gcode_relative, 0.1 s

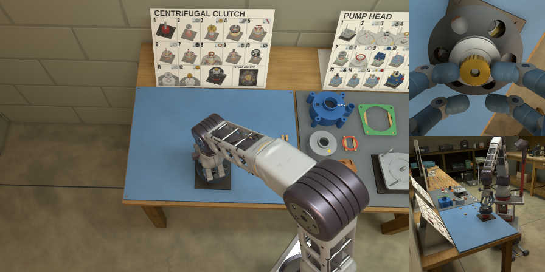R 753 -82 106, 1 1 -100, -88 48 -1, 27, tips 18 -22 131, 18 20 130, -18 16 131, -18 -16 130. Base. Camera 518 217 1199, 26 -31 -92, -77 -64 0

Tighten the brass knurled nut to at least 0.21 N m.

G91 G1 X0.0 Y0.0 Z0.0 A0.0 B0.0 C0.0 S8.1
M100 (thumb) 0.0 3.0 -1.3
M100 (index) 0.0 -4.2 -2.4
M100 (middle) 0.0 -4.6 -2.2
M100 (ring) 0.0 4.7 -2.6
